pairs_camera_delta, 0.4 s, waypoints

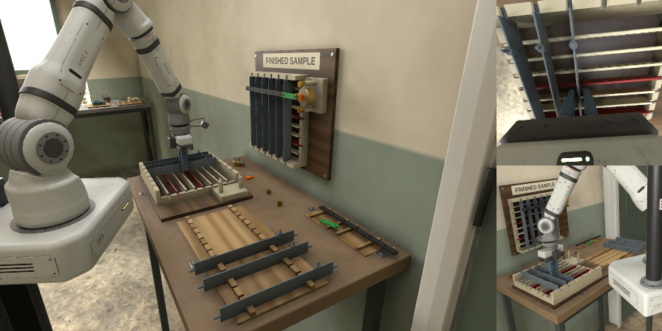R -230 4 1099, 2 94 34, 47 29 -84, 15. Base. Camera 423, -3 -94 -34

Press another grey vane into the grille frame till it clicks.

position x=+1 y=-33 z=-18 rotation rx=+0.5 ry=+0.3 rz=-0.8 | base forward=+0 left=+0 turn_left=+0.0
